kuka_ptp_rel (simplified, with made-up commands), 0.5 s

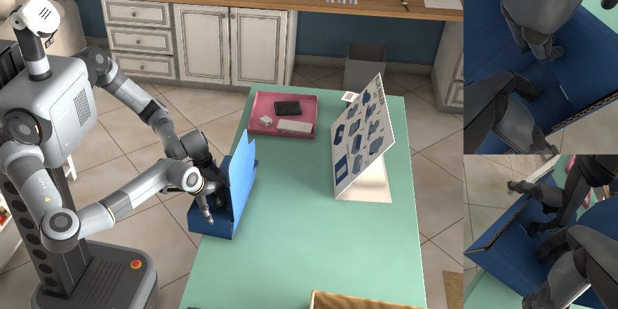R joints 49 50 -59 109 60 -57 -26, 582 -63 868, 35 -19 -92, 11 98 -16, 60, tips 16 8 123, 27 85 125, 6 85 125, -13 40 67. L joints 31 23 -45 103 23 -97 58, 522 50 817, -34 -1 -94, -94 -6 33, 96, tips 17 9 123, 29 -103 125, 6 -103 124, -13 -40 66. Torso joints 632. Base. Camera 912 -1077 1985, -20 74 -64, 97 25 -2

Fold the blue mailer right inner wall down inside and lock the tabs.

R: PTP_REL {A1 -12.38, A2 5.49, A3 5.91, A4 0.53, A5 17.33, A6 24.29, A7 -22.58}
R: GRIP(60.2)
R: SET_ring({ring_x 0.1, ring_y 1.0, ring_z -1.1})
L: PTP_REL {A1 -0.01, A2 0.03, A3 0.04, A4 -0.08, A5 0.06, A6 0.09, A7 -0.07}
L: GRIP(95.5)
